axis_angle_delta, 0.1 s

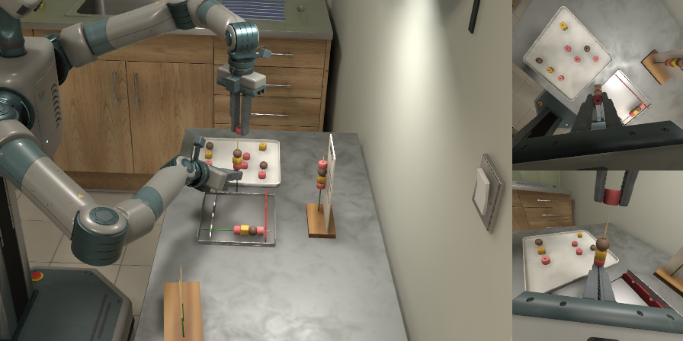R 638 -29 61, 54 72 -43, 80 -60 0, 2. L 645 -20 203, 0 0 -100, 80 -60 0, 21. Base. Camera 695 -1573 1005, 0 86 -51, 100 2 3

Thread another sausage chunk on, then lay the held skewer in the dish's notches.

right position: 0.0 -0.1 -0.3; rotation: -0.60 0.79 -0.14 0.4; gripper: 0.0
left position: -0.4 -0.8 -0.5; gripper: 2.0
base: 0.0 0.0 0.0
